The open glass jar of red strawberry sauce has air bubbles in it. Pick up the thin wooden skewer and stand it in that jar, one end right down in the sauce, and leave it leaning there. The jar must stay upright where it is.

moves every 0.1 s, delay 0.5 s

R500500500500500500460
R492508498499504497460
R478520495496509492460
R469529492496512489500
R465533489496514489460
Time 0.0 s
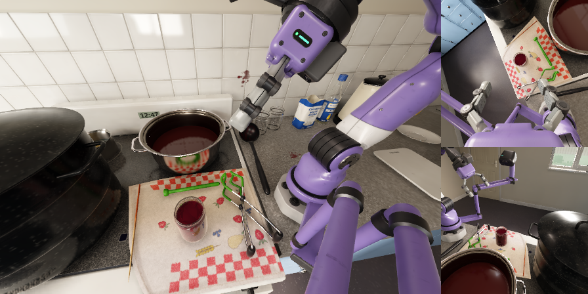C541 R507526293445582485520531593082

R464535486497515490468
R464536485498516491500
R464536484499516491500
R465536483500516491500
R466536483501516492500
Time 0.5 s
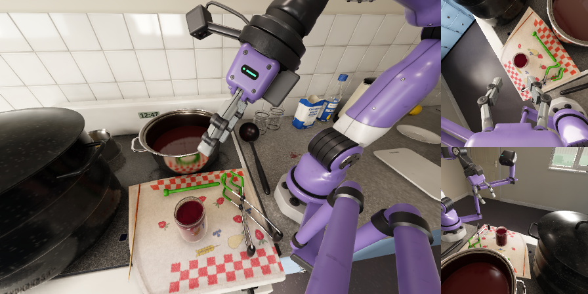C541 R497535290454588488537531588042

R467537483501516492500
R469539484501516492500
R470541486501517493500
R470542488500517494500
R471543490500517494500
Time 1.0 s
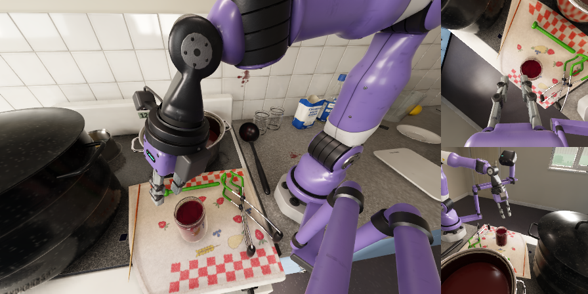C541 R478555281470595499567522571022

R471540495499515495500
R470534501497513497500
R477523504497509499500
R490510502
hold
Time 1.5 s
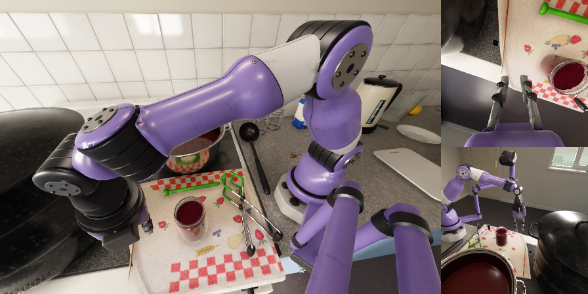C541 R461578274487599508588508547022

R499499500
hold
hold
hold
hold
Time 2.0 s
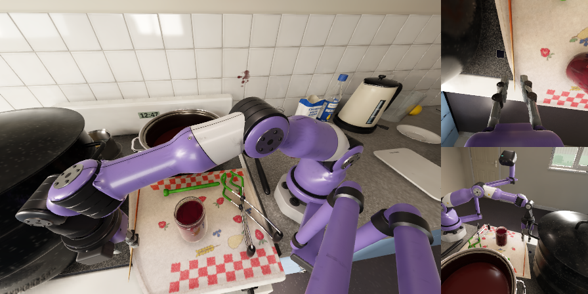C541 R451591274493600507595505532022

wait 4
R500507500
R499514500500501500500
R499516500
R500515500
R499512500
R500509501
hold
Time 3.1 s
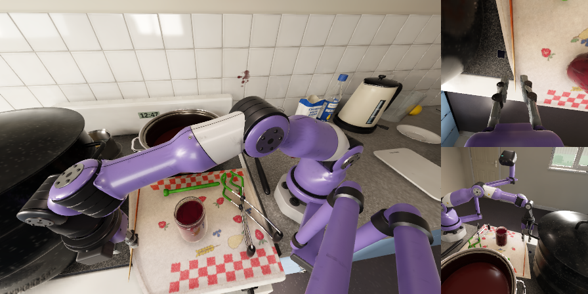C541 R450592274492599507595505532022

R500501500
hold
R500500500500500500478
hold
hold
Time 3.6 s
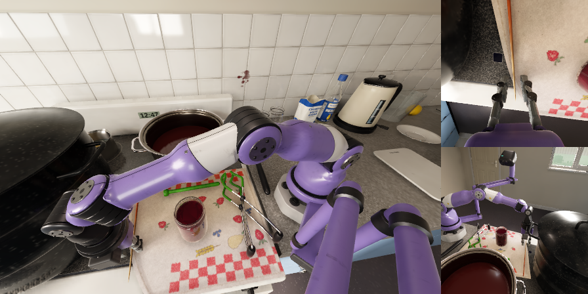C541 R450599274492599507595505531022

hold
hold
hold
hold
hold
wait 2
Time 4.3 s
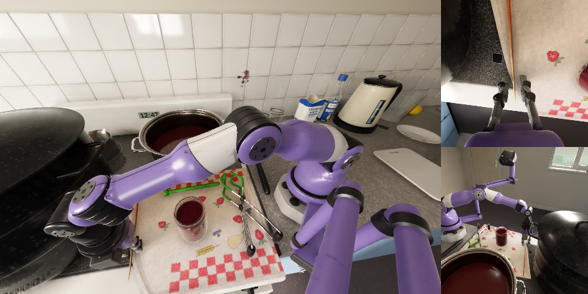C541 R450599274492599507595505531010

R500496500
R500492500
R500486500
R501482499499501500500
R506479496497504500500
R511478494495507501500
R514475493491509501500
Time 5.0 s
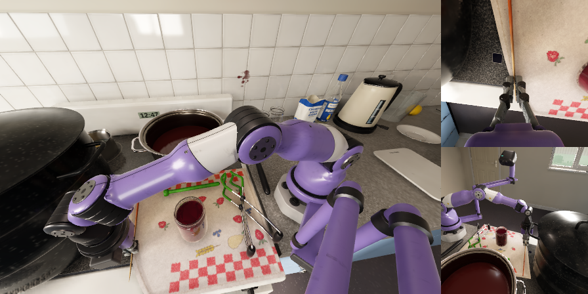C541 R450598274492599507595505531002

R515471492487510501500
R515466493485510502500
R516462494484509502500
R516460495484508501500
R516458497483508501500
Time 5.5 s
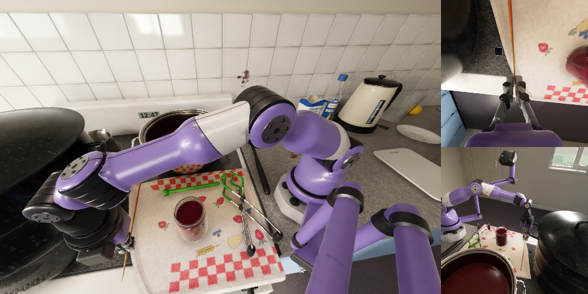C541 R452590273492600504596507527002

R516457499483508502500
R516457499483507502500
R515458500483506502500
R515459501483506501500
R515461502482507501500
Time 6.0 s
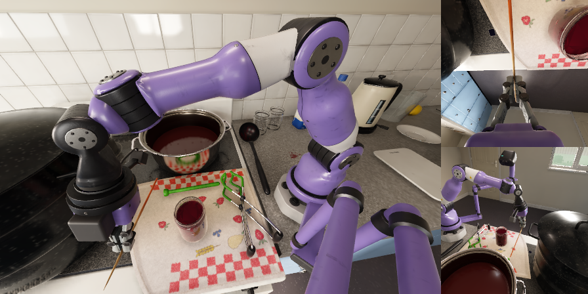C541 R461569269486596478599516504002

R514464503482507501500
R512468503482506501500
R510474502482505500500
R508481502482505499500
R507488502483504498500
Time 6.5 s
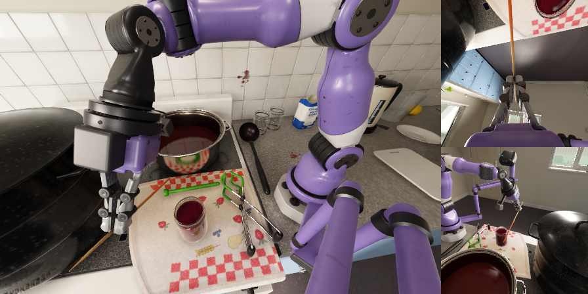C541 R469548268478586454597518487002

R504495502484503497500
R502499501487503498500
R501500501492502499500
R501500501497500499500
R500501500
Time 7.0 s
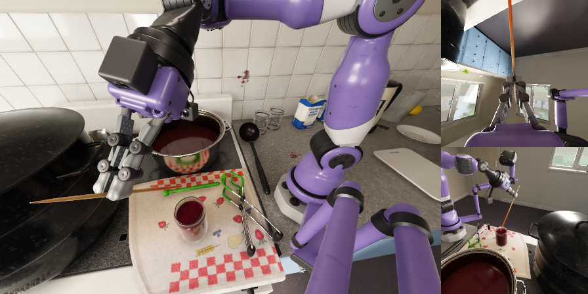C541 R476529270469563429594510468002

R500501500500500500500
R500500500
hold
R500502500
R501511501
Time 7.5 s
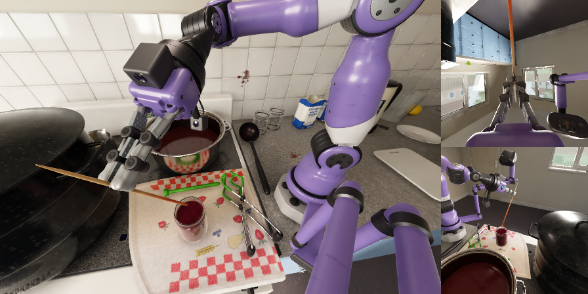C541 R478528271468549419593500464002

R502521504
R502531506
R502538506
R502538506
R503534506
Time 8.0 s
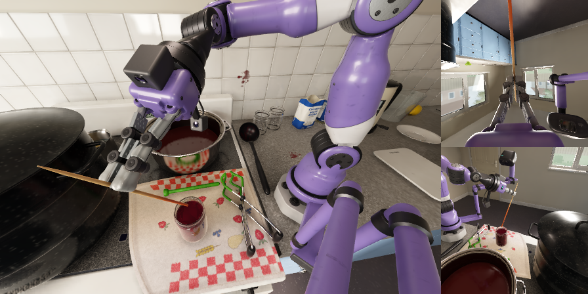C541 R478528271468549419593500464002

R502527505
R501520504
R501512502
R501506501
R500503501
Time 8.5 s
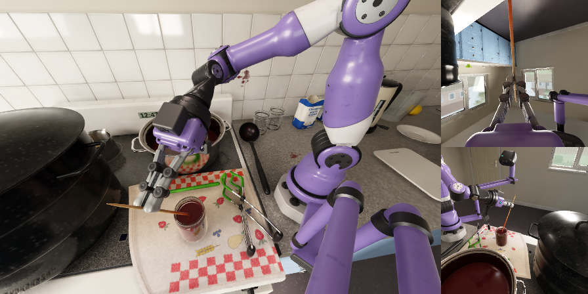C541 R479544273468548419593500464002

hold
hold
hold
R500499500500500500524
hold
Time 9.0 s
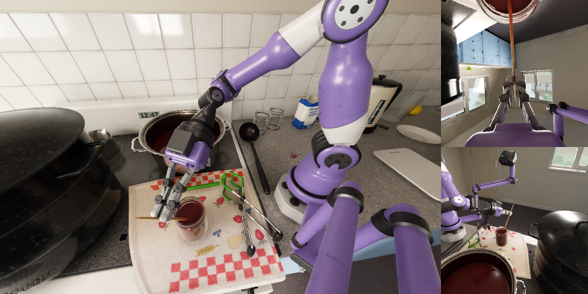C541 R480555275468549419593500464002

hold
hold
hold
hold
hold
hold
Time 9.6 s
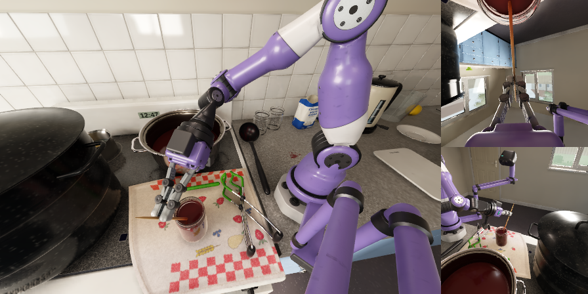C541 R480555275468549419593500464002

R502498503
R504493509
R506487516
R509482522
R509482523
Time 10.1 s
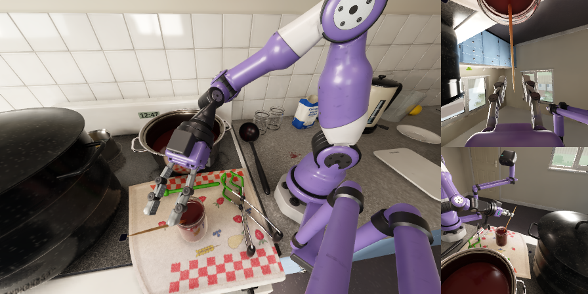C541 R480555275468549419593500464030

R508484520
R506489514
hold
R500500501
R500500500
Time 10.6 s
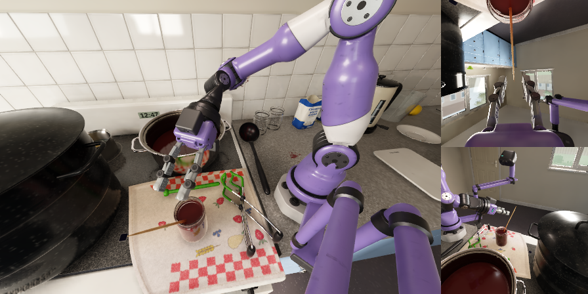C541 R483549283468549419593500463030

hold
hold
hold
hold
hold
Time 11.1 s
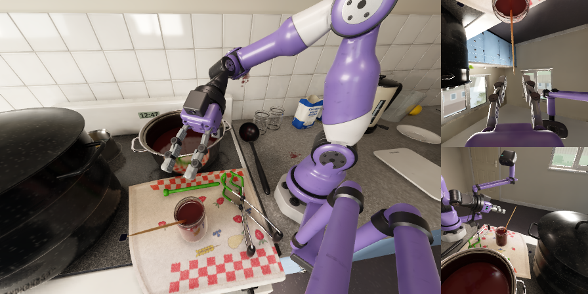C541 R485545288468549419593500464030

hold
hold
hold
hold
hold
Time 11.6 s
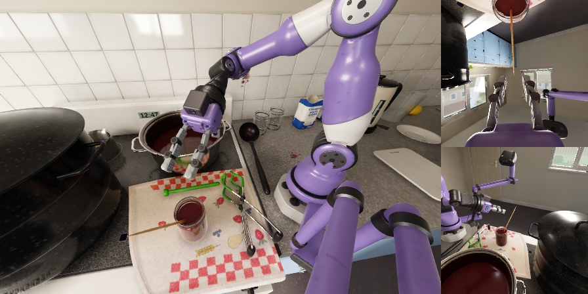C541 R485545288468549419593500464030

done
